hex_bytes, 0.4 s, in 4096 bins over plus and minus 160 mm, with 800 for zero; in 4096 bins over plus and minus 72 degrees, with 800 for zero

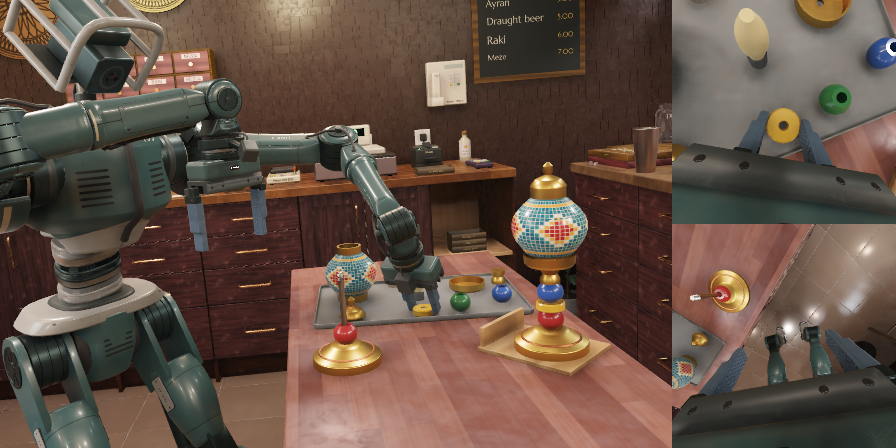R -179 181 949, 0 100 0, -64 0 -77, 110. L 146 408 1207, 25 89 39, 84 1 -55, 44. Base. Camera 430, -2 18 98, 100 8 0

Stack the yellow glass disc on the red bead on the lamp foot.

8008008008008008000007E67BB5DE7AE7CC8DDA37800800800
